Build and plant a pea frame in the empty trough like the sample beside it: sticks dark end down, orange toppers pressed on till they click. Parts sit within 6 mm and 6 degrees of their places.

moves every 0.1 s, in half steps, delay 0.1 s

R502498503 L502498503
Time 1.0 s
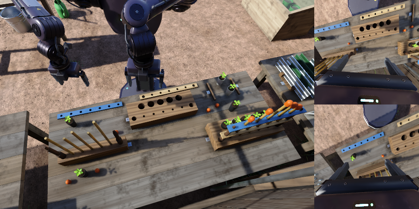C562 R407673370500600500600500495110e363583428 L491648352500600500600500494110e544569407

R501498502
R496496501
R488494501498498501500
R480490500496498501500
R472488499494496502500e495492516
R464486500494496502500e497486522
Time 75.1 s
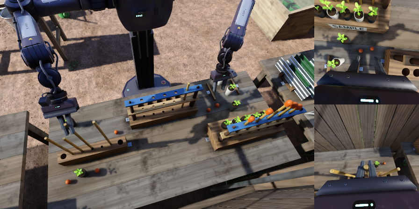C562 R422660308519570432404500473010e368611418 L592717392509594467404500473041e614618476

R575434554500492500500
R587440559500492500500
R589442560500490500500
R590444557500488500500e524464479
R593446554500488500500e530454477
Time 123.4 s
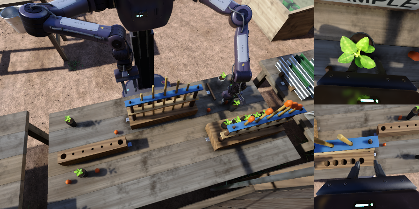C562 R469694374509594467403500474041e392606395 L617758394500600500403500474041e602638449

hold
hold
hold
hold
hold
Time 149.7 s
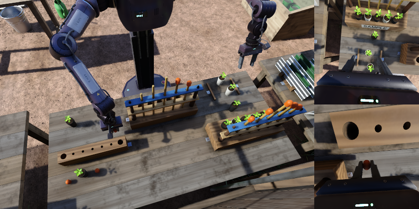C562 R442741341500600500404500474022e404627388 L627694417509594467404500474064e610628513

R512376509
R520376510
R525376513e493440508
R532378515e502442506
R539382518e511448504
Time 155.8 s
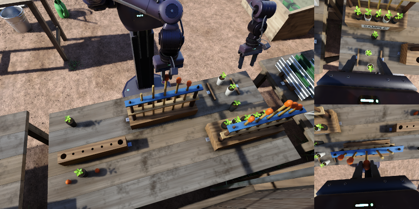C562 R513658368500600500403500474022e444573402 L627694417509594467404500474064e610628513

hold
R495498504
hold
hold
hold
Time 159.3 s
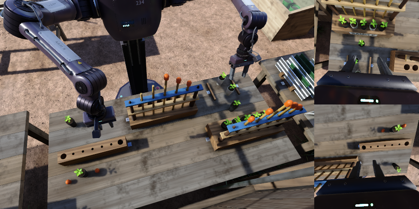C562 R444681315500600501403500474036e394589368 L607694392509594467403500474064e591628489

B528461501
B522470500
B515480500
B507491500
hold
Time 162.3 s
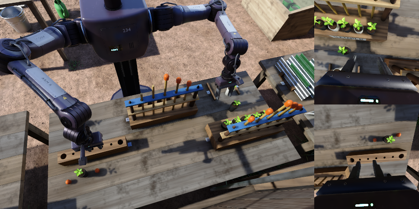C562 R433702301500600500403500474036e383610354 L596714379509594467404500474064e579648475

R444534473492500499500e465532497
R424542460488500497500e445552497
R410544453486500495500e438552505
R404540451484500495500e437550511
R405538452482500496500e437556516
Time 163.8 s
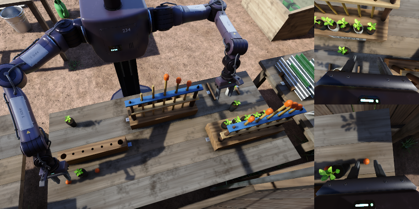C562 R386747272509593465403500474042e357644358 L596714379509594467404500474064e579648475

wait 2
R501498502
hold
R501498502
R501498502
R501498502
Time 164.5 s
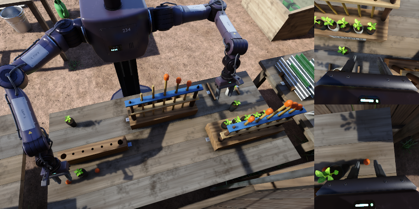C562 R386748272509593464403499474042e358645358 L596714379509594467404500474064e579648475

hold
hold
R500510500
R502520499499500498500
R500532497
R500538497
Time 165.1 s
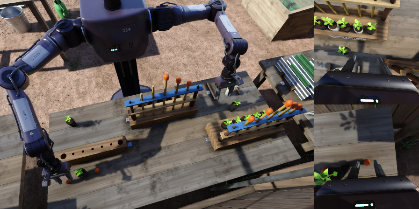C562 R387751271510593464403500474042e359647357 L596714379509594467404500474064e579648475

R502530499
R502518499
R500508500
hold
hold
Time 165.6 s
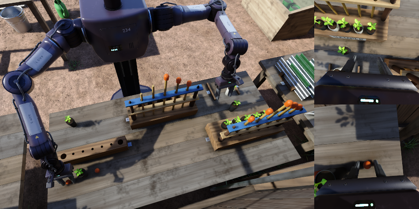C562 R387757271510593464403500474042e362650356 L596714379509594467404500474064e579648475

R498498501500500500460
R498498501500500500460
R498500501500500500460
hold
R500498503500500500462
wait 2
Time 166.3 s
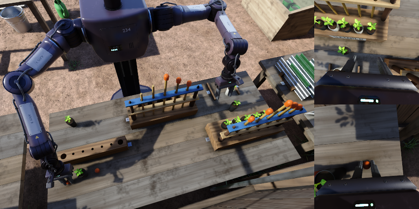C562 R387757270510593464403500474022e362650356 L596714379509594467404500474064e579648475

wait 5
R497498502
hold
hold
hold
R500480503
R501456504
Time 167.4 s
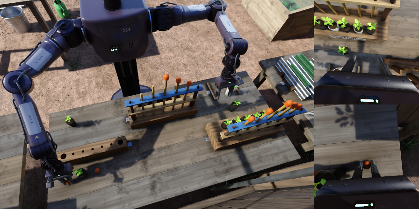C562 R387757271510593464403500474022e361649356 L596714379509594467404500474064e579648475

R508424517
R517402535
R528394549
R538400559
R550408565e474460528
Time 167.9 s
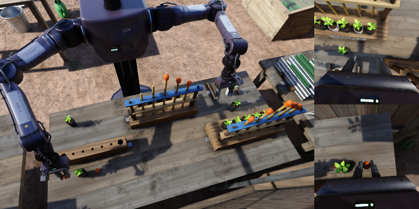C562 R392734279510592463403500474022e349638365 L596714379509594467404500474064e579648475

R560416567
R568424568
R574430569
R578434568
R580438570
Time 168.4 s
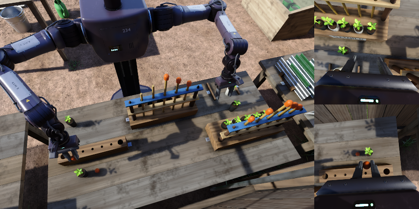C562 R410712297510593463403500474022e347631368 L596714379509594467404500474064e579648475

R580440570
R581438569e539458475
R582440570e548448473
R582440573e558426480
R579440573e565406492
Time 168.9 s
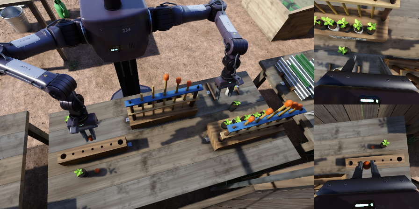C562 R432695316510593463403500474022e358617363 L596714379509594467404500474064e579648475

R576438572e572400505
R575440574e574412511
R573440575e574418521
R573442575e576430522
R576442575e576442522
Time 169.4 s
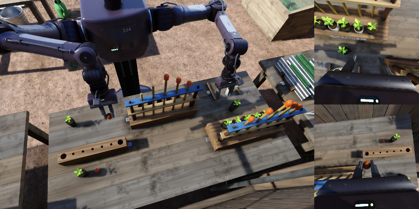C562 R454678336509593463403500474022e378593367 L596714379509594467404500474064e579648475

R577444577e577440534
R577448577e578446538
R576458578e579462530
R573474575e578476523
R554502557
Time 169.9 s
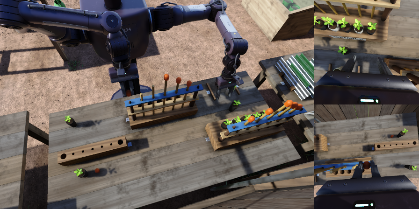C562 R476665357509593464403500474022e399580376 L596714379509594467404500474064e579648475

R534526537
R515530516
R502524506
hold
R497502502
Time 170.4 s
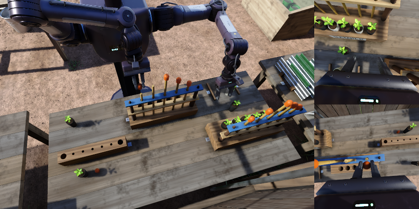C562 R483671364510593464403500474022e407582375 L596714379509594467404500474064e579648475

hold
hold
hold
hold
hold
hold
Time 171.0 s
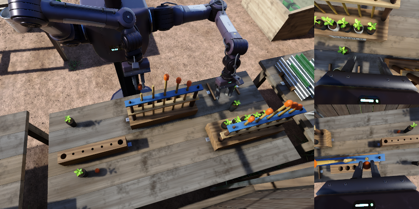C562 R483671364510593464403500474022e407582375 L596714379509594467404500474064e579648475

hold
R500506490
R503514478
R504520479
R501524489
R499520496
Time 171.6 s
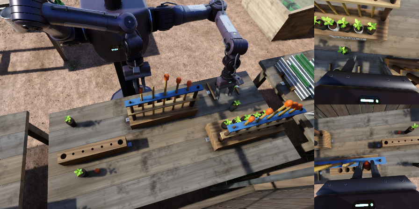C562 R484674360510593464403500474022e409584372 L596714379509594467404500474064e579648475

R496514501
R497506502
hold
hold
R497500502
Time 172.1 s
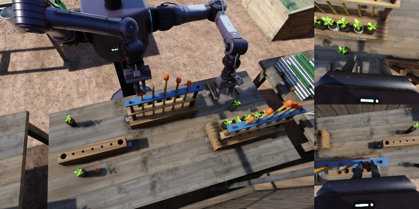C562 R484677360510593464403500474022e409585372 L596714379509594467404500474064e579648475

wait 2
R497508502
R497516502
R498520501
R496522501
R496524501
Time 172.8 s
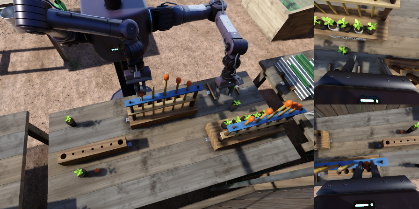C562 R484679360510592463403501474022e410585371 L596714379509594467404500474064e579648475

hold
hold
hold
R494512502
R495502504502498503514
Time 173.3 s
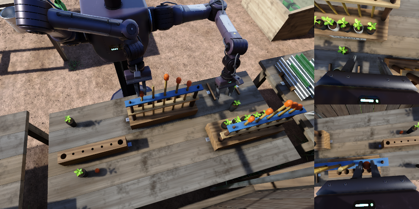C562 R485679360511592463403501474022e410585371 L596714379509594467404500474064e580648474

R497500502
hold
hold
hold
hold
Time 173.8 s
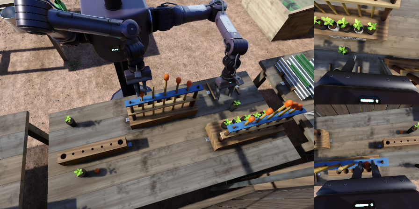C562 R484679360510593464404500474036e410585371 L596714379509594467404500474064e579648475

hold
hold
hold
hold
hold
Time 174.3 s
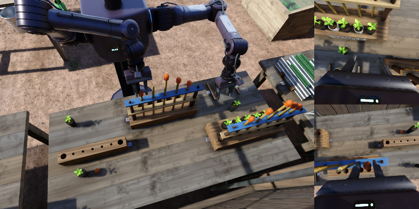C562 R484679360510593464404500474036e411585371 L596714379509594467404500474064e579648475

hold
hold
R497478502e496490511
R494460502500502500506e488484517
R481458489503506500500e475488510
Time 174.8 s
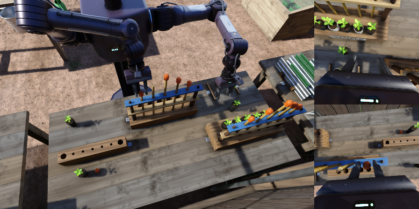C562 R484676360510593464404500474036e409583373 L596714379509594467404500474064e579648475

R464470467503510500500
R445496439506514501500
R432522419508520501500
R427542412508526501500
R428554417508528501500e468532469
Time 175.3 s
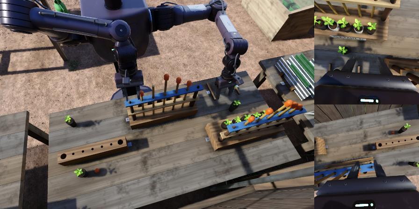C562 R472675345504595468401500487042e396587368 L596714379509594467404500474064e580648475

R430560423510530500500e473536468
R431566427510530500500e476542466
R432572429512532499500e480546465
R435574429512532499500e484548467
R436576431510532497500
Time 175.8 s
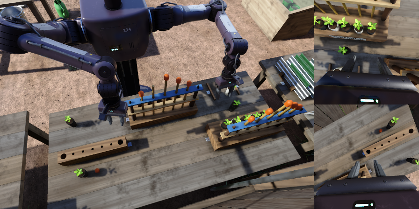C562 R453694323496598479401500517042e389599359 L596714379509594467404500474064e579648475

R441578434509532495500e482570461
R443582436509534495500e483576462
R441584437509532495500e487580467
R444586437509530495500e494578472
R447588438508530494500e498586474
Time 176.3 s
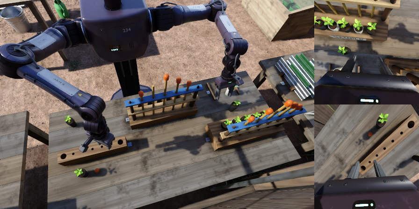C562 R437717304495599490411500546042e385619350 L596714379509594467404500474064e579648475

R449590441508530494500
R451590444508526494500
R458586449505522494500e522580486
R465578459504518495500
R478558474502514496500
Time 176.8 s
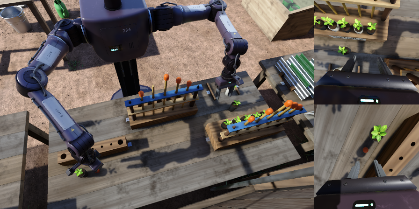C562 R424742289498600499426499567042e389641345 L596714379509594467404500474064e579648475

R489534486
R495516496499502498500
hold
hold
hold
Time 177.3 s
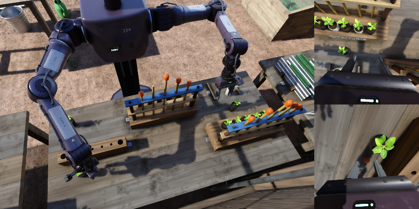C562 R422749286500600500429500570042e391645345 L596714379509594467404500474064e579648475

R498508501
R498520501
R498532501
R498538501
R498532501
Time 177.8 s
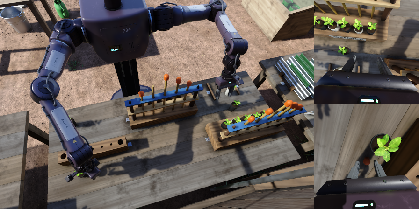C562 R422754285500600500429500570042e394649345 L596714379509594467404500474064e579648475

R498518501500502500500
R498506501
hold
hold
R497498502500500500460
R497500502500500500460
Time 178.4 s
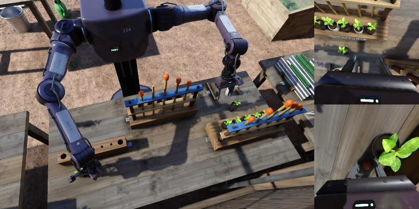C562 R422758285500600500429500571042e395651345 L596714379509594467404500474064e579648475

R500500503500500500460
R500498503
R497498502499500498469
R497498502
R497498502500500500500
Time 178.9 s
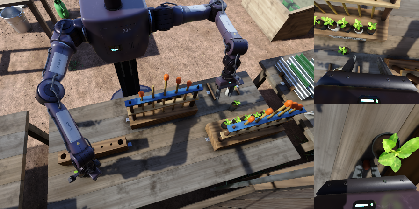C562 R422758285500600500429500571022e395651345 L596714379509594467404500474064e579648475

hold
hold
hold
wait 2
R498480504
R503456508500498500500
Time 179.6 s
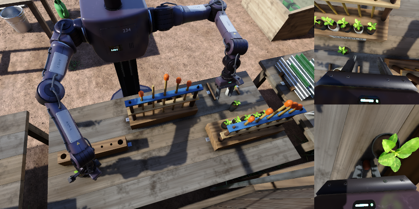C562 R422758285500600500429500571022e394650345 L596714379509594467404500474064e579648475

R518430524500492500500
R537414545500486500500
R549406556500482500500
R552408561502478499500
R555410561503478500500e499444506
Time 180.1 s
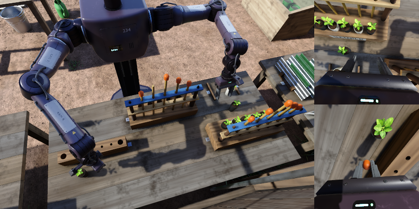C562 R432737295500600499422501562022e385635347 L596714379509594467404500474064e579648475

R555412561501478502500e508442507
R557414564500474500500
R557414564502474499500e517446509
R556412563503474500500e527438512
R556412563501472502500e535432516
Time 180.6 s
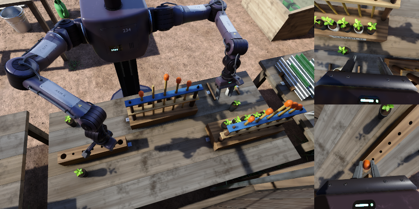C562 R448712312500600500409500542022e388618349 L596714379509594467404500474064e579648475

R559414563500472500500e537430522
R557416564502474499500e542426531
R557416564502472499500e543432532
R557416564500472500500e545432538
R557416564500474500500e546438540
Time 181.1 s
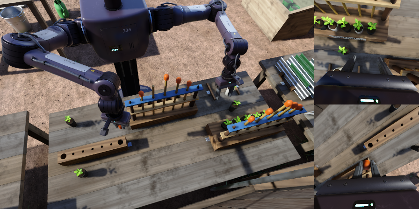C562 R464689329500600500401500516022e397598358 L596714379509594467404500474064e579648475

R559416566502474499500e546448540
R562418566502474499500e549446550
R560420565500474500500e552450554
R560422567500476500500e554462550
R561424569502478499500e555468551
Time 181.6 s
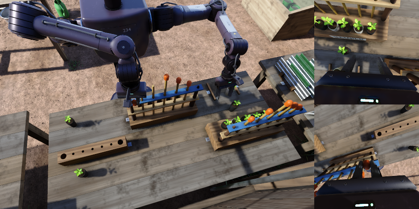C562 R481666347500600499400500491022e410584372 L596714379509594467404500474064e579648475

R564434569502480499500e556466563
R560448567500484500500e555474558
R545482551500488500500e543494530
R529516534502490499500e527508502
R511526514502494499500
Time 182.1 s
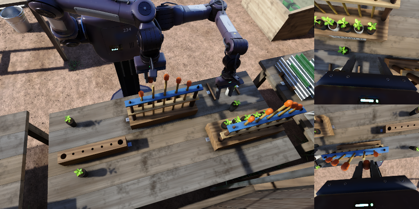C562 R497654364499600500403499476022e421579383 L597714379509594467404500474064e579648475

R501522504
R497512502
hold
hold
hold
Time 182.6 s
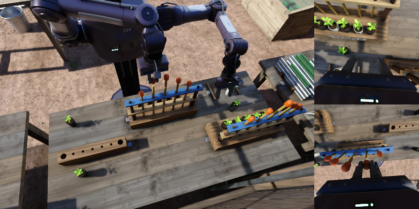C562 R498658365500600500403500474022e421581381 L596714379509594467404500474064e579648475

hold
hold
hold
R494500499
hold
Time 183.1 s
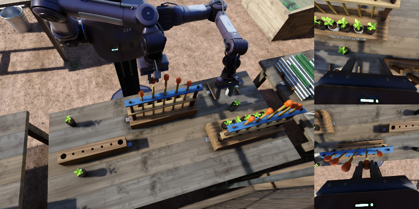C562 R498658365500600500403500474022e421581381 L596714379509594467404500474064e579648475

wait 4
R497498502
hold
hold
R497512502
R498526504499500498500
R497530502
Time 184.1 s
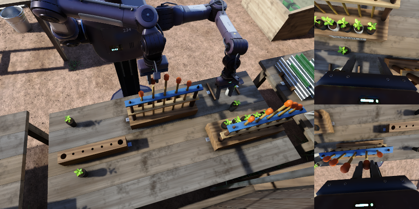C562 R498661365500600500403500474022e421582379 L596714379509594467404500474064e579648475

R496528501
R497522502
R497516502
hold
hold
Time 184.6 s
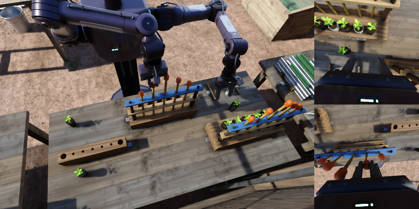C562 R498667365500600500403500474022e421584377 L596714379509594467404500474064e579648475

hold
hold
hold
R498498504
hold
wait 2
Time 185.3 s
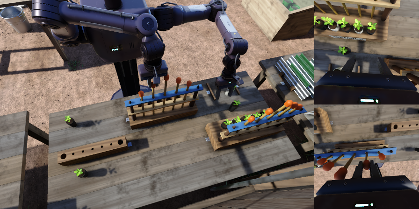C562 R498667365500600500403500474022e421584377 L596714379509594467404500474064e579648475

R496508501
R497518502
R498522501
R497522500
R496522501
